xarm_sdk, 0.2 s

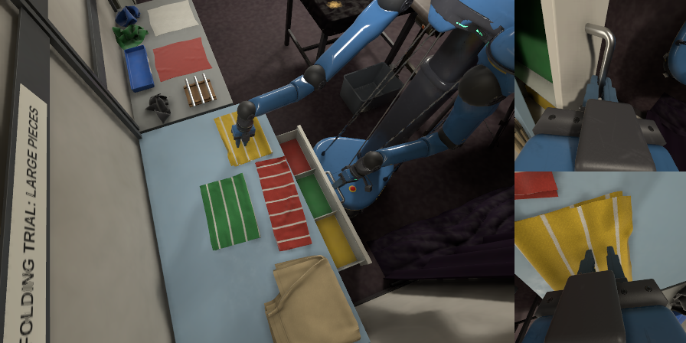R 725 -118 842, 21 0 -98, 98 -2 21, 26. L 362 199 721, 51 0 -86, -86 -1 -51, 12. Base. Camera 816 471 1826, -10 -39 -91, -94 34 -4
right.set_servo_cartesian([725.0, -117.5, 842.1, 168.2, -0.3, 88.8])
right.set_gripper_position(232)
left.set_servo_cartesian([361.7, 198.7, 721.2, -149.5, -0.2, -89.6])
left.set_gripper_position(107)
base.move(0.0, 0.0, 0.0)

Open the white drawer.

right.set_servo_cartesian([724.7, -117.8, 842.3, 168.1, -0.2, 88.7])
left.set_servo_cartesian([338.5, 199.4, 720.9, -149.9, -0.2, -89.7])
left.set_gripper_position(0)
base.move(-0.1, -0.1, 0.0)
